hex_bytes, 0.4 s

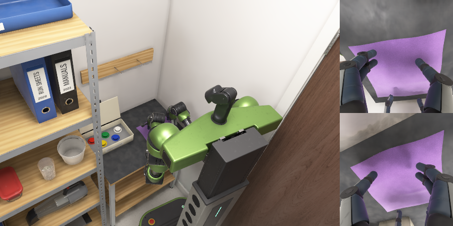R 211 1506 1322, 1 100 -1, 36 -1 -93, 84, tips 0 -51 146, 12 50 147, -12 50 147. L 79 1505 1220, 0 100 -1, -37 1 93, 83, tips 0 51 146, 12 -50 147, -12 -49 147. Camera 2295, 10 72 68, 99 -14 0

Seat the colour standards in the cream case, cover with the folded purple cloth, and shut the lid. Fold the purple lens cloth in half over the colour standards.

7FF7F897380080080054B80080080080080080080080080080881096B800800800558800800800800800800800800800
